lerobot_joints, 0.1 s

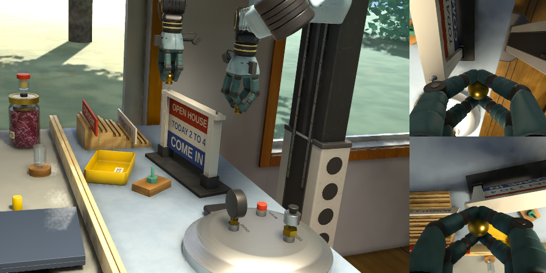R joints 71 63 -101 132 64 -76 -15, 320 -193 264, 0 1 -100, 2 100 1, 0, tips 19 -4 129, 19 6 130, -19 6 130, -19 -3 129. L joints 65 33 -109 136 -129 84 -61, 211 68 242, 0 0 -100, -99 -16 0, 0, tips 19 4 129, 19 -5 130, -19 -3 130, -19 6 130. Torso joints 916. Base. Camera 826 1220 556, -39 -87 -30, -92 39 8
{"right_j1.pos": 70.7, "right_j2.pos": 62.8, "right_j3.pos": -100.6, "right_j4.pos": 132.4, "right_j5.pos": 64.2, "right_j6.pos": -75.7, "right_j7.pos": -15.1, "right_grip.pos": 0, "right_thumb_x.pos": 18.6, "right_thumb_y.pos": -3.6, "right_thumb_z.pos": 128.6, "right_index_x.pos": 18.6, "right_index_y.pos": 5.7, "right_index_z.pos": 129.5, "right_middle_x.pos": -18.6, "right_middle_y.pos": 5.9, "right_middle_z.pos": 129.6, "right_ring_x.pos": -18.6, "right_ring_y.pos": -3.5, "right_ring_z.pos": 129.1, "left_j1.pos": 64.6, "left_j2.pos": 32.6, "left_j3.pos": -109.5, "left_j4.pos": 136.3, "left_j5.pos": -129.4, "left_j6.pos": 84.3, "left_j7.pos": -61.4, "left_grip.pos": 0, "left_thumb_x.pos": 19.0, "left_thumb_y.pos": 4.3, "left_thumb_z.pos": 128.7, "left_index_x.pos": 18.6, "left_index_y.pos": -4.9, "left_index_z.pos": 129.9, "left_middle_x.pos": -18.6, "left_middle_y.pos": -3.3, "left_middle_z.pos": 129.6, "left_ring_x.pos": -18.6, "left_ring_y.pos": 6.1, "left_ring_z.pos": 129.8, "t1.pos": 916.3, "forward.pos": 0.0, "left.pos": 0.0, "turn_left.pos": 0.0}

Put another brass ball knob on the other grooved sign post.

{"right_j1.pos": 70.8, "right_j2.pos": 62.8, "right_j3.pos": -100.5, "right_j4.pos": 132.4, "right_j5.pos": 64.2, "right_j6.pos": -75.7, "right_j7.pos": -15.1, "right_grip.pos": 0, "right_thumb_x.pos": 18.9, "right_thumb_y.pos": 20.8, "right_thumb_z.pos": 111.0, "right_index_x.pos": 18.6, "right_index_y.pos": -31.3, "right_index_z.pos": 98.5, "right_middle_x.pos": -18.6, "right_middle_y.pos": -30.9, "right_middle_z.pos": 98.7, "right_ring_x.pos": -18.6, "right_ring_y.pos": 31.2, "right_ring_z.pos": 98.4, "left_j1.pos": 68.2, "left_j2.pos": 35.5, "left_j3.pos": -102.6, "left_j4.pos": 133.8, "left_j5.pos": -120.8, "left_j6.pos": 84.9, "left_j7.pos": -61.9, "left_grip.pos": 0, "left_thumb_x.pos": 18.0, "left_thumb_y.pos": -20.2, "left_thumb_z.pos": 111.6, "left_index_x.pos": 18.6, "left_index_y.pos": 33.0, "left_index_z.pos": 98.0, "left_middle_x.pos": -18.6, "left_middle_y.pos": 33.7, "left_middle_z.pos": 97.1, "left_ring_x.pos": -18.6, "left_ring_y.pos": -31.3, "left_ring_z.pos": 98.0, "t1.pos": 916.3, "forward.pos": 0.0, "left.pos": 0.0, "turn_left.pos": 0.0}
